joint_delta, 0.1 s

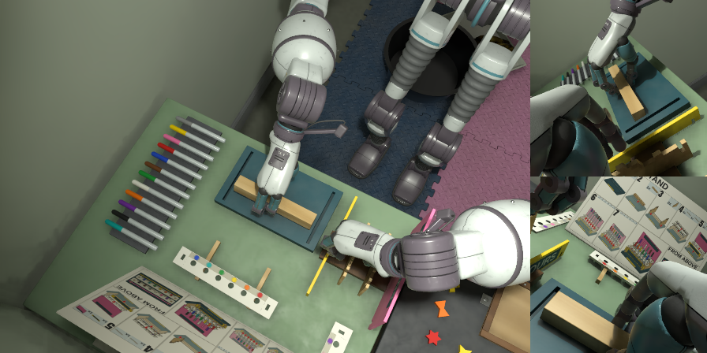R joints 17 24 -20 119 6 -66 24, 607 -160 51, 17 2 -99, 98 11 17, 24, tips 22 36 153, 29 80 154, 6 80 154. L joints 49 26 -35 100 63 -87 -41, 633 57 125, -1 8 -100, -11 99 8, 33, tips 22 -31 153, 30 -85 155, 6 -85 154. Torso joints 525. Camera 927 46 1147, -30 -22 -93, -57 82 -1

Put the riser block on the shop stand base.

R511501497496513477495485t501526491i500482494m500491496 L500500500500500500500501t500500500i500500499m500501500
